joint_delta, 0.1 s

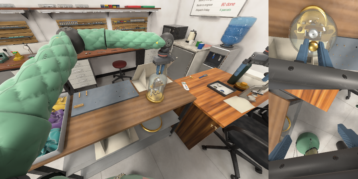R joints 98 85 -81 108 -85 105 -132, 617 -624 322, 1 0 -100, -40 -91 0, 110. L joints 102 14 -96 94 -78 86 99, 738 -146 257, -1 0 -100, -36 93 0, 21. Torso joints 686. Base. Head 4 41. Camera 146 -1 603, 75 5 -66, 7 -100 -1

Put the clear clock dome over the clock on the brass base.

L499500499500500500500515 B500500500
